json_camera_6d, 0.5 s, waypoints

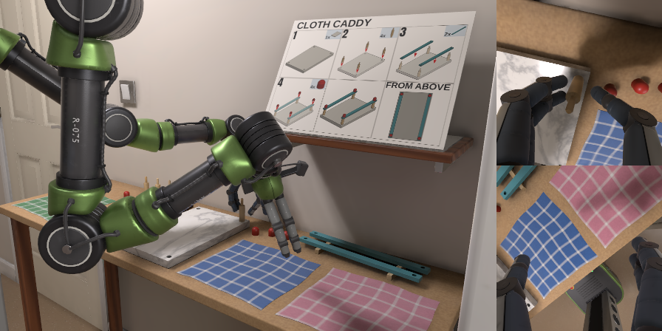R 59 123 862, 24 85 46, 27 40 -88, 126, tips 0 -75 146, 12 74 147, -12 74 147. L -12 127 1283, -12 95 28, 85 24 -46, 30, tips 0 24 145, 12 -23 146, -12 -24 147. Base. Camera 501, 1 -97 -24
{"right": {"position": [0.059, 0.123, 0.862], "rotation": [0.932, -0.335, 0.137, 0.271, 0.397, -0.877], "gripper": 0.126, "thumb": [0.000, -0.075, 0.146], "index": [0.012, 0.074, 0.147], "middle": [-0.012, 0.074, 0.147]}, "left": {"position": [-0.012, 0.127, 1.283], "rotation": [0.507, -0.179, 0.843, 0.853, 0.244, -0.461], "gripper": 0.030, "thumb": [0.000, 0.024, 0.145], "index": [0.012, -0.023, 0.146], "middle": [-0.012, -0.024, 0.147]}, "base": [0.000, 0.000, 0.000]}

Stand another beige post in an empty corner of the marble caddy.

{"right": {"position": [0.059, 0.123, 0.862], "rotation": [0.932, -0.336, 0.137, 0.272, 0.396, -0.877], "gripper": 0.126, "thumb": [0.000, -0.075, 0.146], "index": [0.012, 0.074, 0.147], "middle": [-0.012, 0.074, 0.147]}, "left": {"position": [-0.019, 0.070, 1.273], "rotation": [0.507, -0.180, 0.843, 0.853, 0.244, -0.461], "gripper": 0.030, "thumb": [0.000, 0.023, 0.145], "index": [0.012, -0.023, 0.146], "middle": [-0.012, -0.023, 0.146]}, "base": [0.000, 0.000, 0.000]}
